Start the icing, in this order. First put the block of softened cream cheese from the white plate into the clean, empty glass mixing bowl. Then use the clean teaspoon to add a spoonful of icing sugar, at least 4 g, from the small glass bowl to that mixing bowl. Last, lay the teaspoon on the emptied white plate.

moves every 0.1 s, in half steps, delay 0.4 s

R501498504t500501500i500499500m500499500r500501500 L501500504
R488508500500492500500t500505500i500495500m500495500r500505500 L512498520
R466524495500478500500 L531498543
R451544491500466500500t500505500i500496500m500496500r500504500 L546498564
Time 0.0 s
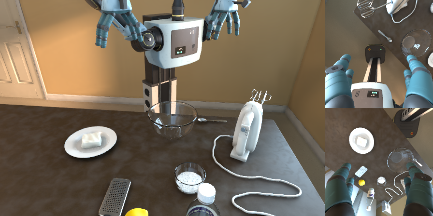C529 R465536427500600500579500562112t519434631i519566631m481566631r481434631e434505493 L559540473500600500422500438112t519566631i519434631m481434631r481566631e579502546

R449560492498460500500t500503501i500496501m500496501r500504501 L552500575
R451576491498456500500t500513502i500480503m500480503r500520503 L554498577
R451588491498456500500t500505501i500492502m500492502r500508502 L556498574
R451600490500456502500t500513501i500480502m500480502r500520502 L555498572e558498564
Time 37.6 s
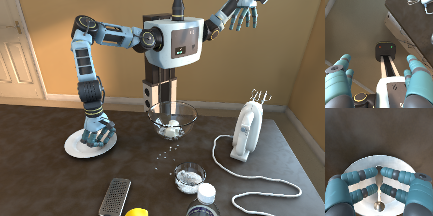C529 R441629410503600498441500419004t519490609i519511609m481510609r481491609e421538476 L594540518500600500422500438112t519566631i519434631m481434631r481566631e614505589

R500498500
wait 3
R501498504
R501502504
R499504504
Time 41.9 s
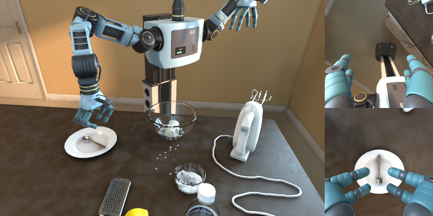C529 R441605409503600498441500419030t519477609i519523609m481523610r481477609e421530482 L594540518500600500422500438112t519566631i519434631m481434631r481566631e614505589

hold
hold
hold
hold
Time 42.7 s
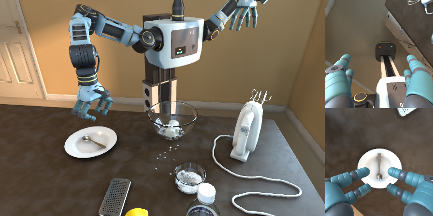C529 R441600410503600498441501419030t519477609i519523609m481523610r481477609e421528483 L594540518500600500422500438112t519566631i519434631m481434631r481566631e614505589

hold
hold
hold
hold
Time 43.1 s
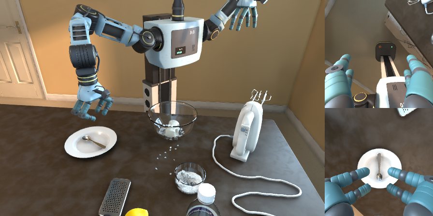C529 R441600410503600498441501419030t519477609i519523609m481523610r481477609e421528483 L594540518500600500422500438112t519566631i519434631m481434631r481566631e614505589

done
